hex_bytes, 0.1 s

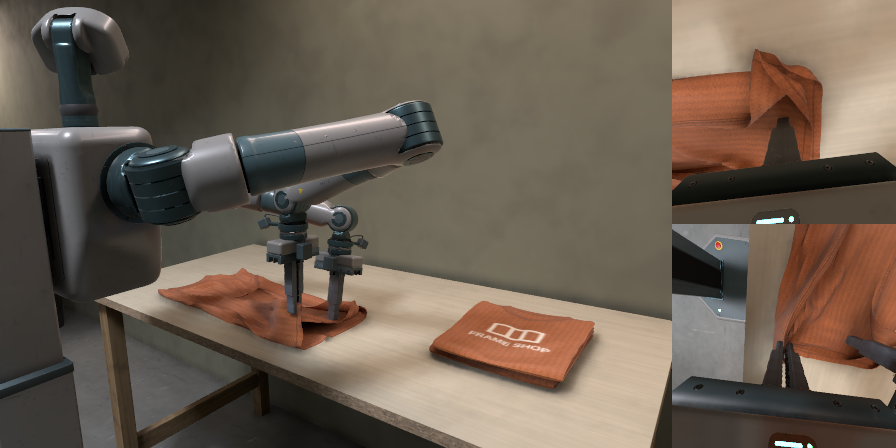R -111 409 1083, -3 100 -4, 63 5 77, 6. L -22 487 1219, -13 98 -16, 77 0 -64, 0. Base. Camera 503, -1 19 98, 100 3 0

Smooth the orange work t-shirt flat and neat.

7FE7E47F88277FD800F17800800800800800800FF1800800800
